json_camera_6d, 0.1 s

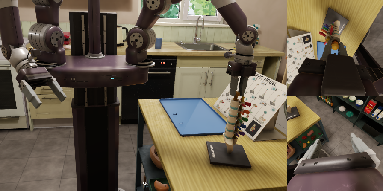R -308 14 817, 62 77 -17, -46 18 -87, 94. L 369 -13 982, -4 93 36, -98 2 -18, 25. Base. Camera 627, 4 -93 -36
{"right": {"position": [-0.308, 0.014, 0.817], "rotation": [0.635, -0.617, -0.465, -0.464, 0.176, -0.868], "gripper": 0.094}, "left": {"position": [0.369, -0.013, 0.982], "rotation": [0.175, 0.363, -0.915, -0.984, 0.023, -0.178], "gripper": 0.025}, "base": [0.000, 0.000, 0.000]}

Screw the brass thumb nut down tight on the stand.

{"right": {"position": [-0.308, 0.014, 0.817], "rotation": [0.634, -0.618, -0.464, -0.464, 0.175, -0.868], "gripper": 0.094}, "left": {"position": [0.369, -0.013, 0.983], "rotation": [-0.246, 0.339, -0.908, -0.968, -0.131, 0.214], "gripper": 0.000}, "base": [0.000, 0.000, 0.000]}
